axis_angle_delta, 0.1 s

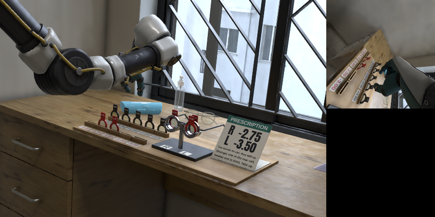R 596 -150 155, 43 1 -90, 3 100 3, 18, tips 15 23 124, 15 70 126, 7 43 73, -10 40 66, -22 39 58. Camera -420 -990 431, 79 57 -24, 60 -80 8

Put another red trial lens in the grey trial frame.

position: -0.8 5.7 -0.5; rotation: 0.87 0.36 0.33 0.2; gripper: 1.8; thumb: 0.0 0.0 0.0; index: 0.0 0.0 0.0; middle: 0.0 0.1 0.1; ring: 0.0 0.0 0.0; little: 0.1 0.0 0.1
